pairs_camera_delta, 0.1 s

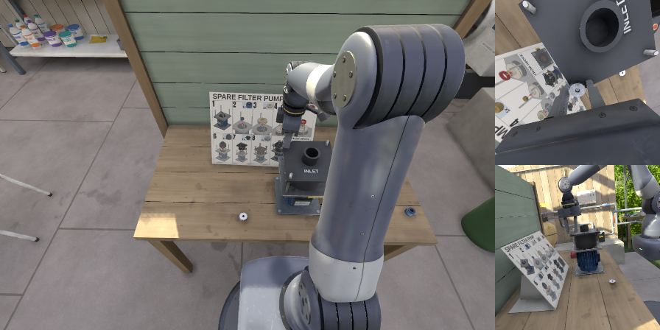R 130 -84 730, -1 59 81, -21 79 -58, 36. Base. Camera 799, 0 -59 -81

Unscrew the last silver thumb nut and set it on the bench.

position x=+0 y=+0 z=+0 rotation rx=+0.0 ry=+1.5 rz=+2.0 grip=-36 | base forward=+0 left=+0 turn_left=+0.0
